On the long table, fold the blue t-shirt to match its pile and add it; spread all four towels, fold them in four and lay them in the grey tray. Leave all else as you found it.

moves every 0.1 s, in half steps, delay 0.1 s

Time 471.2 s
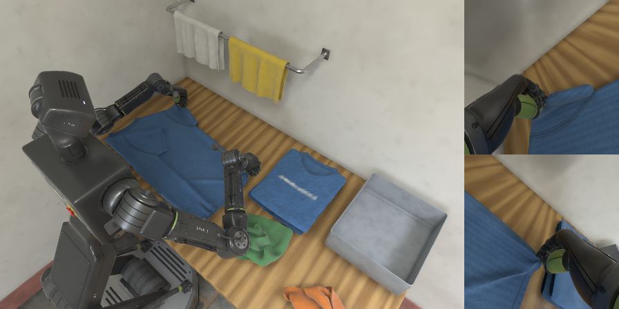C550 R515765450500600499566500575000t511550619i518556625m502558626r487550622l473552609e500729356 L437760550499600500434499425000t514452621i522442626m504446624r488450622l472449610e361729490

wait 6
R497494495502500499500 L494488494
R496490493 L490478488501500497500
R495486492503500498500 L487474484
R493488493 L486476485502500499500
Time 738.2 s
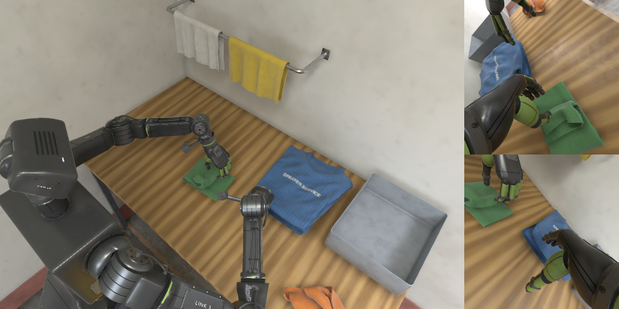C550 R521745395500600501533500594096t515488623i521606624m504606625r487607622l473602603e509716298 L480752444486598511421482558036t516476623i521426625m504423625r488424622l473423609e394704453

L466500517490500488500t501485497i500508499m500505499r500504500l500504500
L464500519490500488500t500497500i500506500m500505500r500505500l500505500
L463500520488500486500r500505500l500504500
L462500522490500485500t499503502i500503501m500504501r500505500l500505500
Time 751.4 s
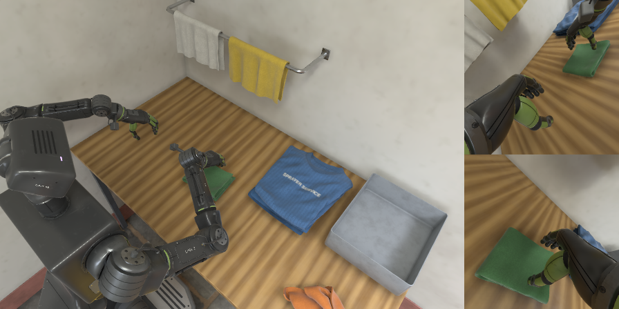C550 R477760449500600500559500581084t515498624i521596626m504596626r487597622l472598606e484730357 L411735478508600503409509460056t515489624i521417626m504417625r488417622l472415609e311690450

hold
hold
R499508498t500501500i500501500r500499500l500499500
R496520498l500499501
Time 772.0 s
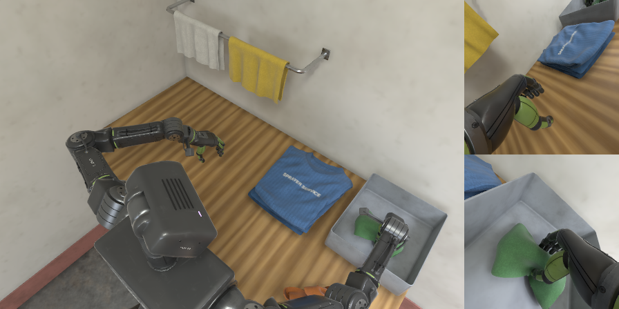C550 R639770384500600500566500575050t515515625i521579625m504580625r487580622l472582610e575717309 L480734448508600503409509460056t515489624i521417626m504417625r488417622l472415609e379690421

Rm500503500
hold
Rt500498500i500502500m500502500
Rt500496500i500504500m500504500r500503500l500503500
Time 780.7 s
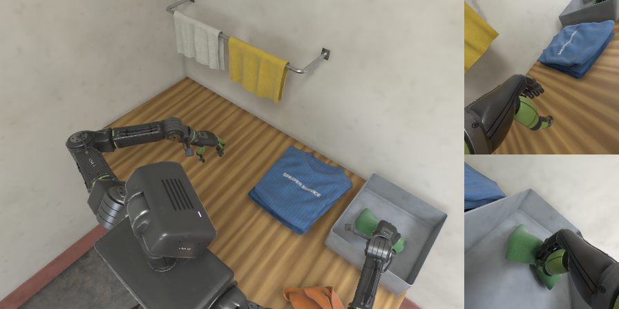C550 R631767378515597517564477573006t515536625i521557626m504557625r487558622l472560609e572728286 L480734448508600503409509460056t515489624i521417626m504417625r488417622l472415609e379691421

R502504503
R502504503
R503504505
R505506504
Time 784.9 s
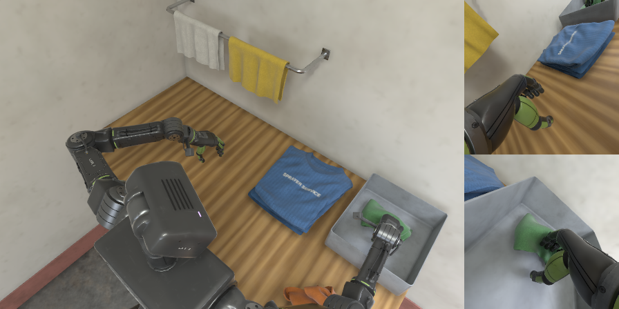C550 R637772385506600506566492575064t515509624i521589625m504589625r487589621l473587609e574721304 L480734448508600503409509460056t515489624i521417626m504417625r488417622l472415609e379691421

R501500502498500501500t500495500i500505500m500505501r501506500l500505499
R501498502i500504500
R501498502t500495500i500506499m500505500r500506500l500506498
R503498501l500503499
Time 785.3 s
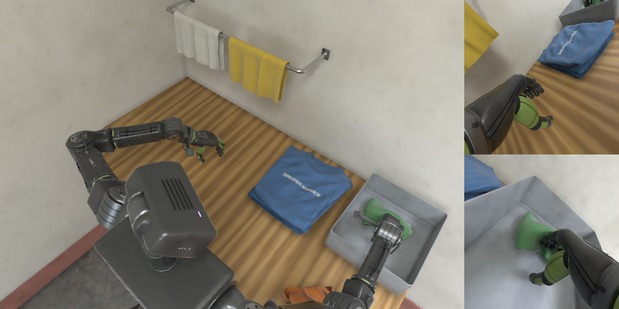C550 R638772386505600505566493575076t515504625i521594625m504595626r488595621l472593608e574721305 L480734448508600503409509460056t515489624i521417626m504417625r488417622l472415609e379691421

R503498501498500501500t500494500i500505500m500504500r500505500l500504498
R503498501m500503500r500503500
Rt500495500i500505500m500504500r500504500l500504498
R503498501r500503500
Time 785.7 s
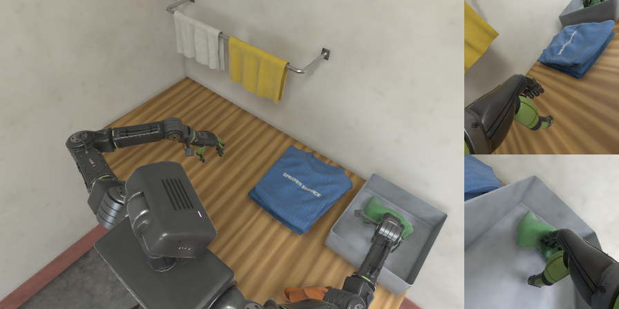C550 R638772386504600504566494575087t515498624i521599625m504599625r488600621l473594607e574720307 L480734448508600503409509460056t515489624i521417626m504417625r488417622l472415609e379691421

Rt500496500i500505500m500505500r500505500l499506497
R501498502499500503500l499506497
R501498502t501495499i500504499m500505499r500505499l499506497
R501498502l499506497
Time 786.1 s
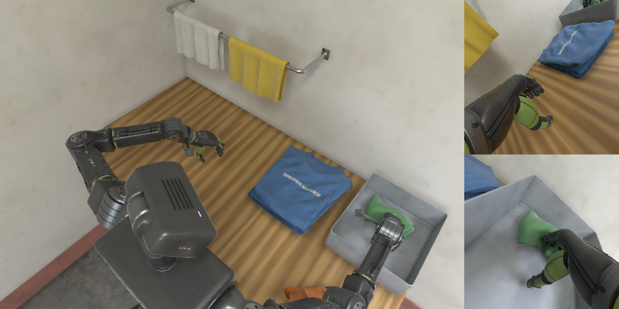C550 R639772387503600504566495575096t515493624i521604625m504605625r488605621l473597606e574719308 L480734448508600503409509460056t515489624i521417626m504417625r488417622l472415609e379691421

R501500502t500495499i500503499m500504500r500505499l499506497
Ri500501500r500501500l499505497
R502498499i500499501m500501501r500499501
Rm500499501
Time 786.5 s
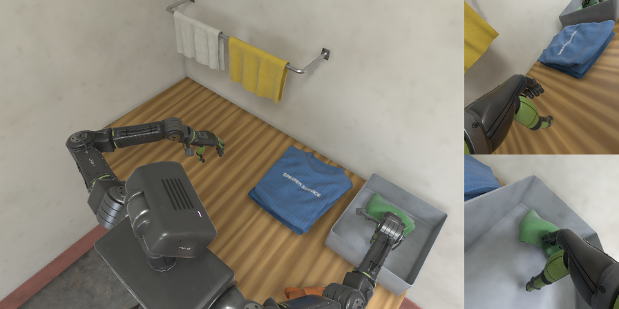C550 R639772387503600504566495575096t515488623i521606624m504608625r488608621l472601604e574718309 L480734448508600503409509460056t515489624i521417626m504417625r488417622l472415609e379691421

Rm500498500
R499498498
Rm500498500
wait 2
R498498497497500502500t500501500i500499500m500498500r500498500
R498498497493500504500t501500500i500497501m500499500r500496500l500501500
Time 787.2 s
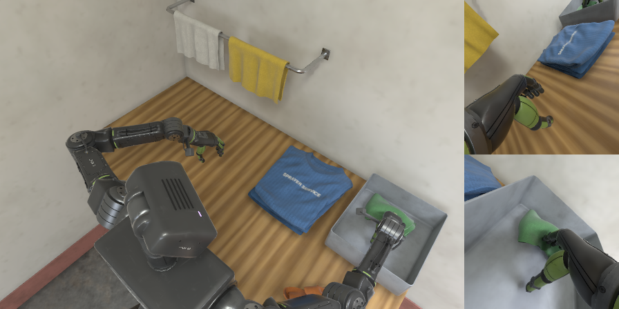C550 R639772387503600504566495575096t515488623i521605624m504606625r488606622l472600604e574718310 L480734448508600503409509460056t515489624i521417626m504417625r488417622l472415609e379691421

R498498497492500505500t500507502i500492502m500496500r500490500l500497502
R497498495494500506500t500504501i500497501m500495500r500497500l500501500
R494498494496500505500t500508502i500497501m500498501r500496500l500498501
R496498493497500502500t500502500i500499499m500496500r500501500l500501500
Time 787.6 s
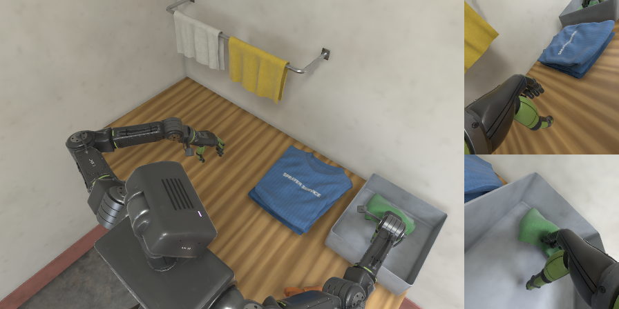C550 R639772387499600499566501575092t515494625i521601626m504602625r488600622l472599605e574716312 L480735448508600503409509460056t515489624i521417626m504417625r488417622l472415609e379691421

R495498492t500505501i500497500m500498500r500496500l500497501
R493498490498500501500t500501500i500497500m500496500r500498500l500498501
R492500488t500502500m500499500r500496500l500498501
R492498488498500501500t500511501i500494501m500496500
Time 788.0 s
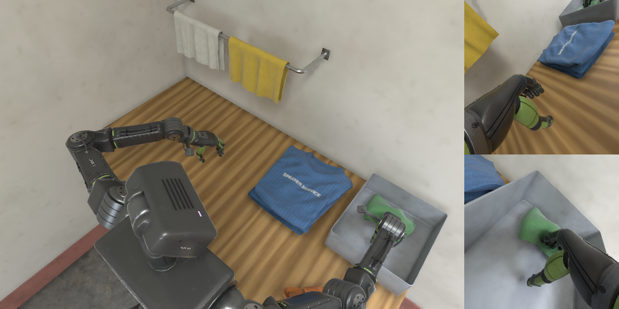C550 R638772385499600498566503575086t515498625i521598626m504600625r488597622l473595607e574717310 L480734448508600503409509460056t515489624i521417626m504417625r488417622l472415609e379691421

R491498487t500501499i500496500m500495500
R488498486499500503500t500500499m500495500r500496500l500497501
R488498486t500498499i500498499m500495500
R487498484498500501500t500502499i500497499m500495500r500495500l500497501
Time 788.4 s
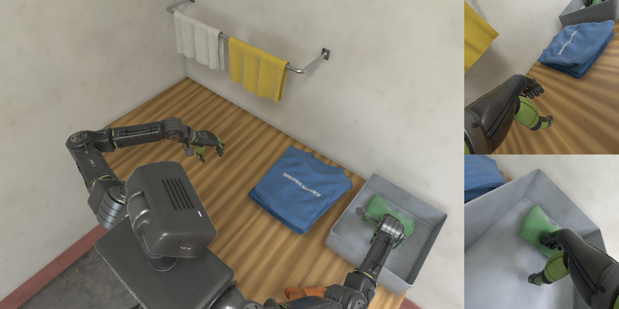C550 R635772383497600497566504575078t515501625i521593626m504594625r488592622l473593608e574719307 L480734448508600503409509460056t515489624i521417626m504417625r488417622l472415609e379691421

R487498484498500501500t500504500i500496500m500495500l500498501
R486498485t500504500i500495500m500495500r500496500l500497501
R487498484499500503500t500504500m500499500r500495500l500494501
R487498484t500513500i500493500m500497500r500495500
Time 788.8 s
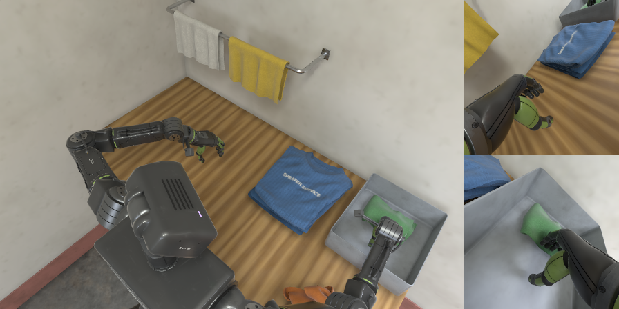C550 R633772380497600496566505575069t515505625i521588625m504589625r488588622l473590609e574721302 L480734448508600503409509460056t515489624i521417626m504417625r488417622l472415609e379691421

R488496486498500501500t500503500i500498500m500499500r500495500l500496500
R488498486t501512500i500493500m500494500r499495500l500496500
R490498488t500498500i500499500m500496500r499500500l500501500
R488498486t500504500i500497500m500499500r500497500l500498500
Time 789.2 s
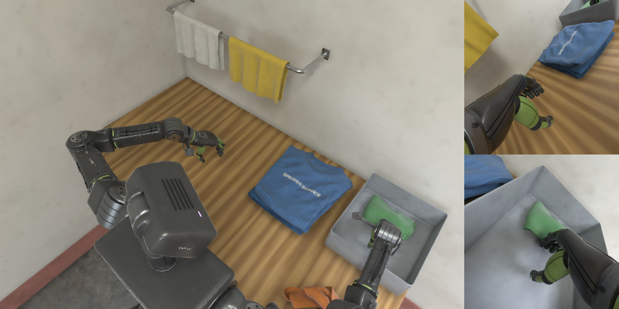C550 R631772377496600495566506575055t515514625i521582625m504586625r488582622l473584609e574722298 L480734448508600503409509460056t515489624i521417626m504417625r488417622l472415609e379691421

R491498487498500501500t499496500i500501500m500498500r500501500l500501500
R492498488t500498500
hold
R497498495
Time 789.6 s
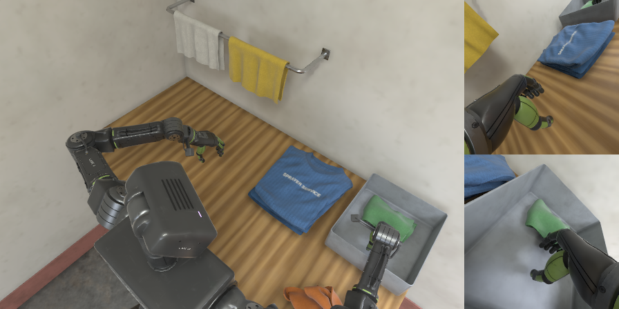C550 R629772375496600494566507575056t515512625i521582625m504583625r487583622l473585609e574723296 L480734448508600503409509460056t515489624i521417626m504417625r488417622l472415609e379691421

hold
R499498498
hold
hold
R498472497502498499500t500497500i500502500m500502500r500502500l500502500
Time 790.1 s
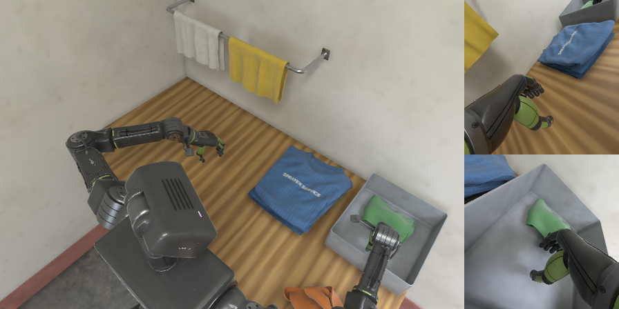C550 R628771375496600494566507575056t515512625i521582625m504583625r487583622l473585609e574723296 L480734448508600503409509460056t515489624i521417626m504417625r488417622l472415609e379691421

R498446494505498497500t500495500i500504500m500504500r500505500
R499434491507500496500i500504500
R497438492506500498500t500495500i500505500m500505500r500505500l500505499
R497438492505500497500
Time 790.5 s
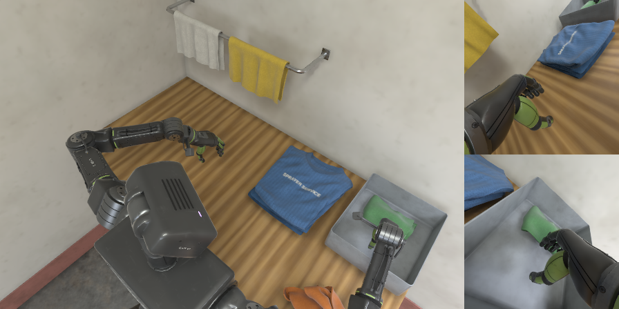C550 R628760374498600498566503575065t515507625i521587625m504587625r487588622l472588609e576721292 L480734448508600503409509460056t515489624i521417626m504417625r488417622l472415609e379691421

R498442494505500497500
R498462497
Rl500499501
hold
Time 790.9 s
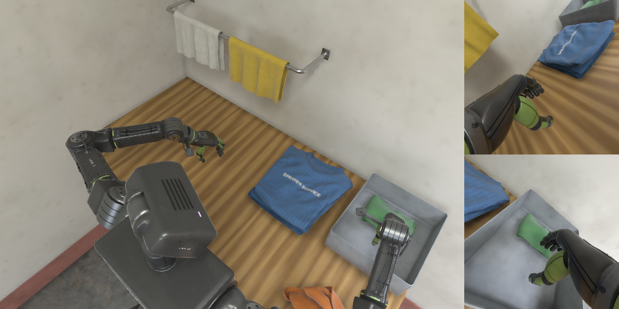C550 R628752374499600500566500575070t515505625i521589625m504589625r487590622l472592608e577719290 L480734448508600503409509460056t515489624i521417626m504417625r488417622l472415609e379691421

R499498498l500499500
R500498500i500499500r500499500l500499500
R507500510t500504500i500497500m500498500
R514504522t500503500m500497500r500497500l500501500
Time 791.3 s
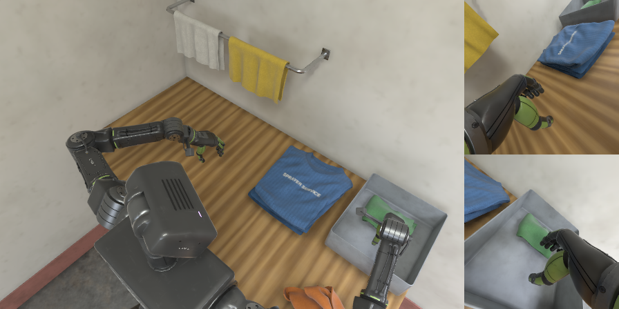C550 R629752375499600500566500576069t515505625i521588625m504589625r487589622l473587610e577719292 L480734448508600503409509460056t515489624i521417626m504417625r488417622l472415609e379691421

R519510528498500501500t500508500i500496500
R520512535t500503500i500497500m500496500r500496500l499500499
R523518535498500501500t500506500i500496500m500498500l500498500
R522524533497500499500t501514499i500491500m500495500r500495500l500496500
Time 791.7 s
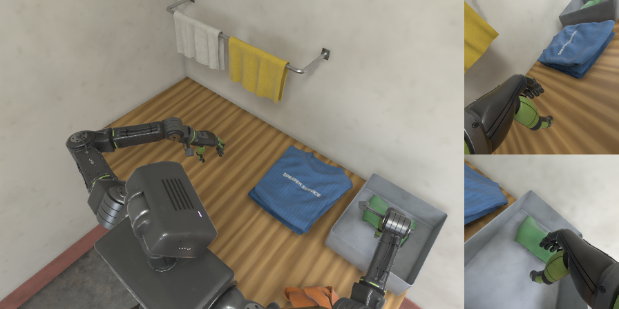C550 R634756383498600499565503576057t515512625i521583625m504585625r487585622l473586609e577716302 L480734448508600503409509460056t515489624i521417626m504417625r488417622l472415609e379691421

R521528529497500499500t500503500i500498500m500499500
R518530524t500511498i500493499m500495499r500496500l500496500
R514532517t499495500i500501500m500497500
R510532512t499497500i500499500m500496500r500497500l500498500
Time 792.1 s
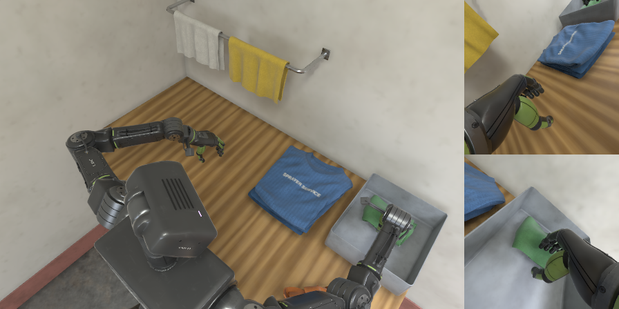C550 R638763388498600497565503576045t515519624i521578625m504580625r487581622l473582610e575713312 L480734448508600503409509460056t515489624i521417626m504417625r488417622l472415609e379691421

R508530509r500498500
R506526506500500500500t500498500
R503514501
R499504498
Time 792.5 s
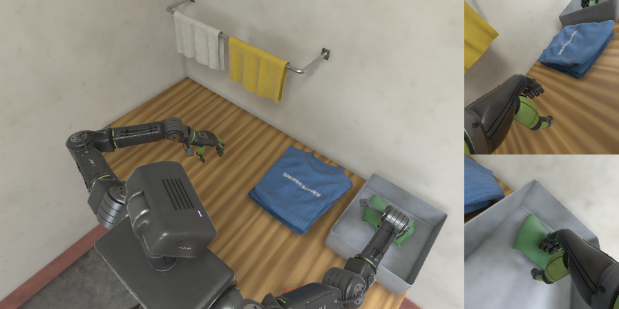C550 R639768390498600497565504576048t515515624i521578625m504579625r487579622l473581610e574711318 L480734448508600503409509460056t515489624i521417626m504417625r488417622l472415609e379691421

hold
hold
hold
R501500497
R501502497
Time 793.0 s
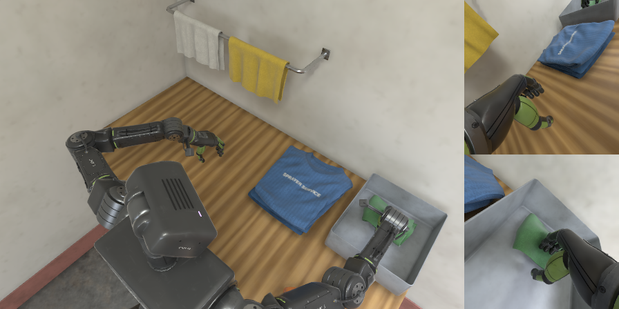C550 R639769390498600497565504576048t515515624i521578625m504579625r487579622l473581610e573712318 L480734448508600503409509460056t515489624i521417626m504417625r488417622l472415609e379691421

R499502498
R498502497
R498504497500502500500
R498506497
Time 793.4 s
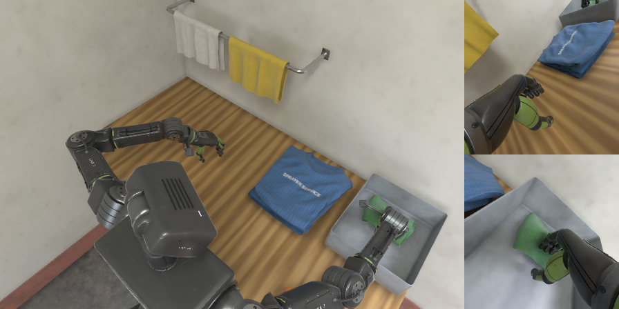C550 R639770389498600497566503575048t515515624i521578625m504579625r487579622l473581610e573712318 L480734448508600503409509460056t515489624i521417626m504417625r488417622l472415609e379691421

R499506498
R498508497
R498506497
R498506497
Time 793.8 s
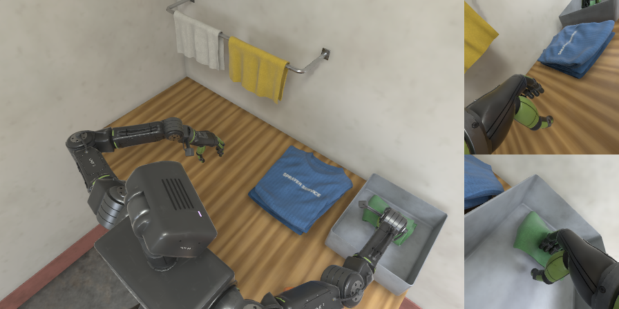C550 R639771390498600497566504575048t515515624i521578625m504579625r487579622l473581610e573712319 L480734448508600503409509460056t515489624i521417626m504417625r488417622l472415609e379691421

R499506498
R499508496
R499508496
R499498498500500500500
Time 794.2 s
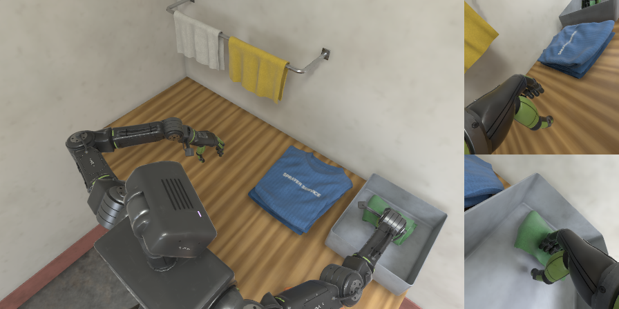C550 R639772390498600498566503575048t515515624i521578625m504579625r487579622l473581610e572712319 L480734448508600503409509460056t515489624i521417626m504417625r488417622l472415609e379691421

R498496497
hold
hold
Ri501501501m499500501
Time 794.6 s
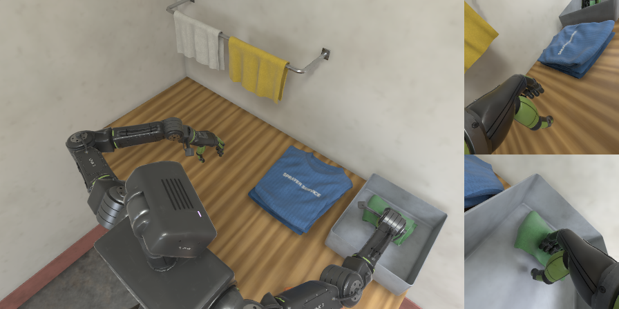C550 R639772390498600498566503575048t515515624i521578625m504578625r487579622l473581610e573712319 L480734448508600503409509460056t515489624i521417626m504417625r488417622l472415609e379691421

hold
hold
R498500494i500501500
R498502494
Rr500501500
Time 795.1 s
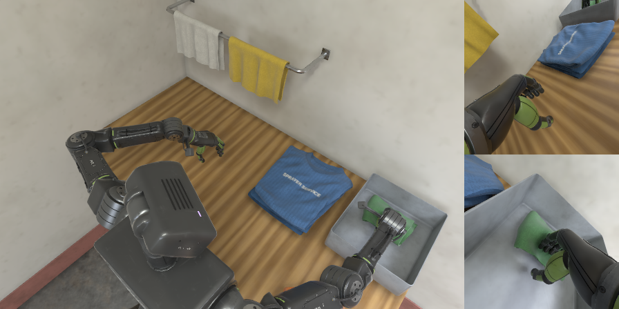C550 R639772390499600498566503575048t515515624i521579626m504578626r487579622l473581610e573712319 L480734448508600503409509460056t515489624i521417626m504417625r488417622l472415609e379691421

hold
R496502493i500500499
R491502487
R488502482m501500499
R488500482
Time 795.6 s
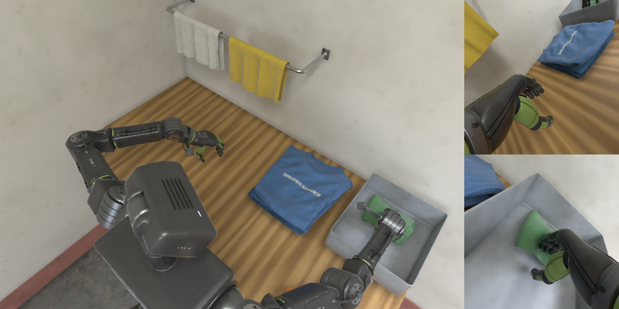C550 R638772388499600498566502575049t515515624i521579625m504579626r487580622l473581610e573715315 L480735448508600503409509460056t515489624i521417626m504417625r488417622l472415609e379691421

R488500482i500499500r501499500
R488502482
R488502482r500499500
R488500482i500498500
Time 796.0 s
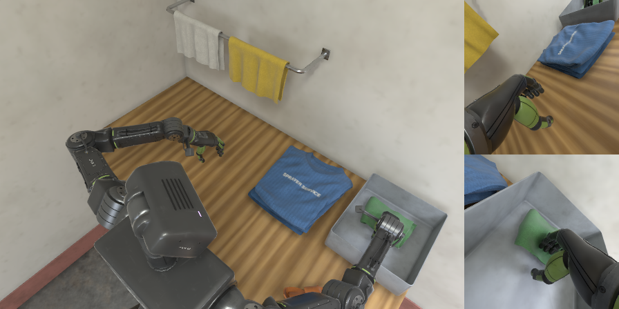C550 R636772385499600498566503575049t515515624i521579625m504579625r488579622l473581610e573719309 L480734448508600503409509460056t515489624i521417626m504417625r488417622l472415609e379691421

R488500482
R489502483i500498500
R489502483i500498501
R488502482m499499501
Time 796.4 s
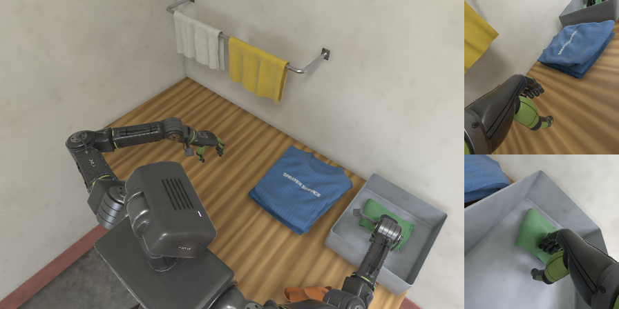C550 R633772382499600498566503575049t515515624i521579625m504579625r488579622l473581610e573721304 L480734448508600503409509460056t515489624i521417626m504417625r488417622l472415609e379691421

R488502482
R488502482
R488502482i499498500m500499500
R488502482
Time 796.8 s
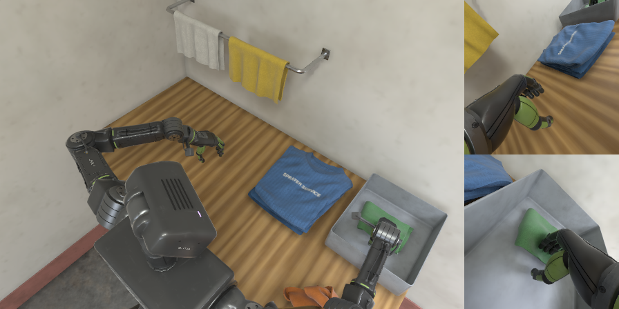C550 R631772380499600498566502575048t515515624i521578626m504578626r488579622l473581610e573723299 L480734448508600503409509460056t515489624i521417626m504417625r488417622l472415609e379691421

R488502482
R488504482
R489502483i500498499
R489502483
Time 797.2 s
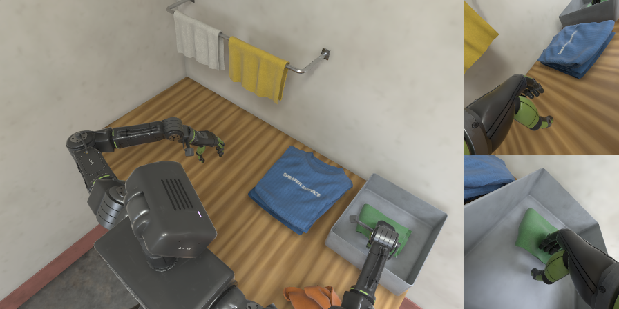C550 R629772377499600498566502575048t515515624i520578626m504578626r488579622l473581610e573725295 L480734448508600503409509460056t515489624i521417626m504417625r488417622l472415609e379691421

R490502485i501499499
R495502492m500500499
hold
hold
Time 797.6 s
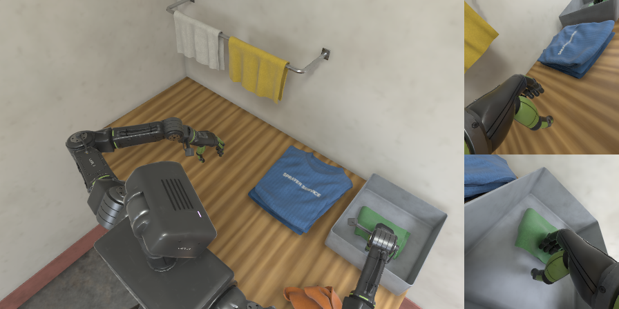C550 R628772375499600498566503575048t515515624i521578625m504578625r488579622l473581610e573726293 L480734448508600503409509460056t515489624i521417626m504417625r488417622l472415609e379691421

R498498497m501500500
R498482497500500500500
R499462496503500498500i500500501m501501501r500501500
R501444494505500497500t500499500i500501501m500501501
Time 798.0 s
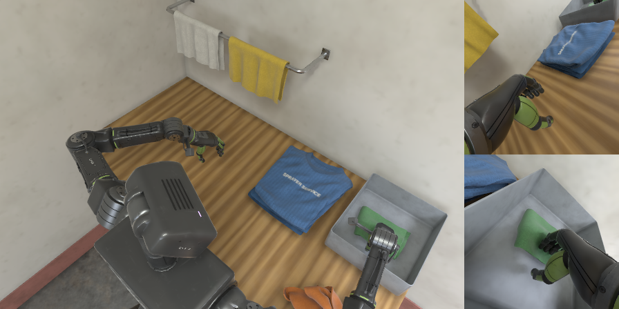C550 R628769375499600499566502575048t515515624i521577625m505578625r488579622l473581610e573725292 L480735448508600503409509460056t515489624i521417626m504417625r488417622l472415609e379691421

R500434493507500496500
R498426489510498493500i500501500
R498420482512498490500
R494422473516496487500
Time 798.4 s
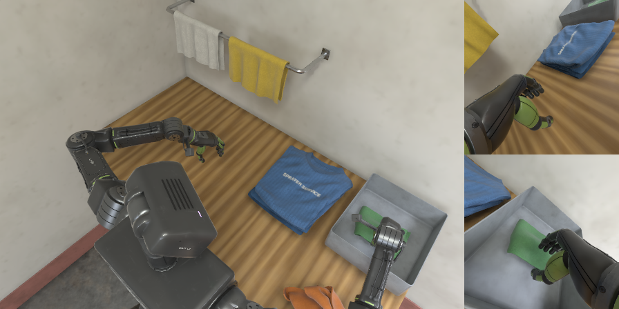C550 R628754373505600506565493575050t515515624i521579626m504579626r488580622l473581610e576722286 L480734448508600503409509460056t515489624i521417626m504417625r488417622l472415609e379691421

R492428462517494486500
R489442454514492488500
R487458451512492492500
R486472449508494495500
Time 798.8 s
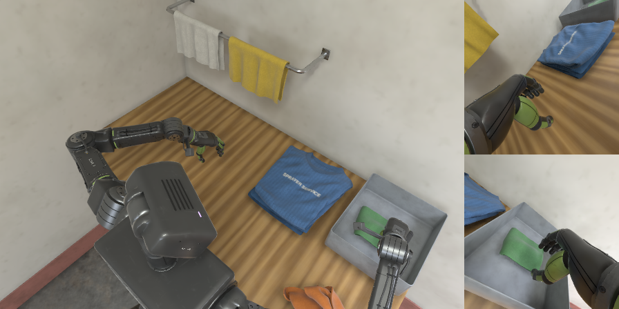C550 R626740363513597518559478577050t515515624i521579626m504579626r488580622l473581610e575720272 L480734448508600503409509460056t515489624i521417626m504417625r488417622l472415609e379691421

R487480454507494496500
R490490471
hold
R499498498500500500500
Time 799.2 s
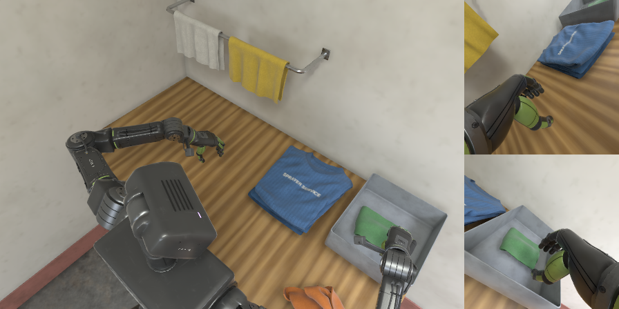C550 R624739358514597520557475578050t515515624i521579626m504579626r488580622l473581610e574719263 L480734448508600503409509460056t515489624i521417626m504417625r488417622l472415609e379691421

hold
R501498502t500501500i500499500r500499500
R512500514497502502500
R523502528493502507500m500499500r500498500l500499500
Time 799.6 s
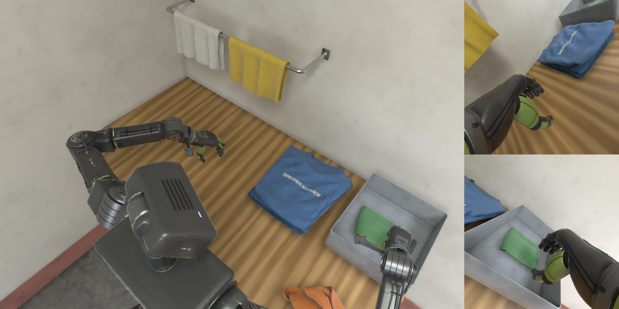C550 R626739360514597519558476578049t515515624i521578626m504579626r488579622l473581610e575719266 L480734448508600503409509460056t515489624i521417626m504417625r488417622l472415609e379691421

R530506538489502509500t501505500i500497500m500498500r500499500
R530512542488504508500t500502500m500497500r500498500l500497500
R532518546487504509500t501506499i500496499m500498499
R536524544485504510500t500501500i500498500m499497500r500497500l500497500
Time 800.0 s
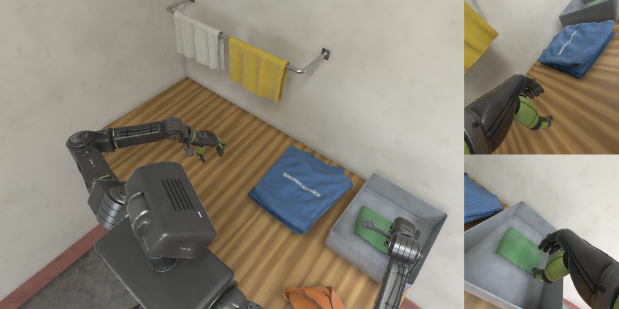C550 R634743370506599509562490578041t515519624i521575625m504576625r488577622l473579610e578718282 L480734448508600503409509460056t515489624i521417626m504417625r488417622l472415609e379691421

R535530542483504511500t500504500i500497500m500499500
R531538537483506514500t500501500i500499500m500497500r500497500l500497500
R528548532484506513500t500505499i500497499
R525558527485504510500t500500501i500499500m500497500r500498500
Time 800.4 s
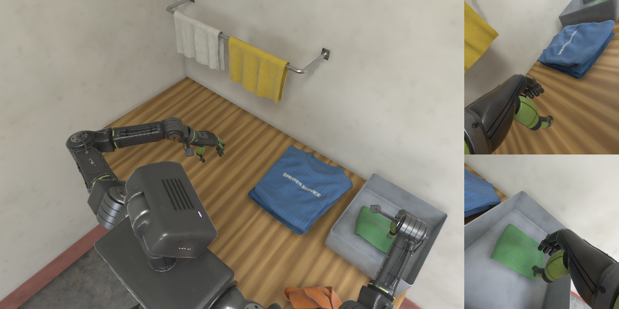C550 R640753377496600496564506576035t515523624i521572625m504574625r488574622l473576610e579713301 L480734448508600503409509460056t515489624i521417626m504417625r488417622l472415609e379691421

R518556520487504509500t500502500i500498500m500499500
R512550514490502507500t500507499i500495500m500498500
R507544507495502503500t500499500i500501500m499500500
R504536502i500502500
